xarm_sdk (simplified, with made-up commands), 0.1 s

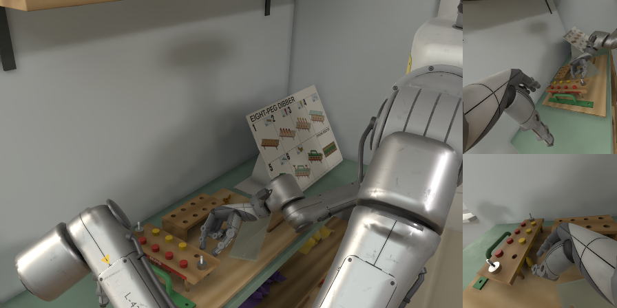R 523 -13 52, 12 73 -67, 99 -16 0, 11, tips 15 31 134, 16 69 136, 7 47 80, -11 44 71. L 533 311 219, 12 -34 -93, -55 76 -34, 104, tips 9 10 133, 25 -112 135, 7 -113 135, -11 -113 131. Camera 44 778 759, 42 -79 -44, -88 -48 2
right.set_servo_cartesian([522.8, -13.1, 52.3, -179.9, -47.8, 80.9])
right.set_gripper_position(87)
right.move_thumb(15.4, 31.3, 134.1)
right.move_index(16.4, 69.4, 135.7)
right.move_middle(7.0, 46.9, 80.4)
right.move_ring(-10.7, 43.5, 71.3)
left.set_servo_cartesian([532.8, 311.4, 219.3, -159.7, -5.5, -146.0])
left.set_gripper_position(850)
left.move_thumb(8.8, 9.9, 133.1)
left.move_index(24.9, -112.5, 134.9)
left.move_middle(6.5, -112.6, 135.3)
left.move_ring(-11.4, -113.2, 131.3)

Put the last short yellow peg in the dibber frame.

right.set_servo_cartesian([523.8, -10.9, 51.4, -180.1, -47.8, 80.9])
right.set_gripper_position(85)
right.move_thumb(15.6, 31.6, 134.8)
right.move_index(16.3, 69.6, 135.7)
right.move_middle(6.9, 46.8, 80.1)
right.move_ring(-10.9, 43.3, 71.3)
left.set_servo_cartesian([532.6, 311.4, 219.3, -159.8, -5.5, -146.0])
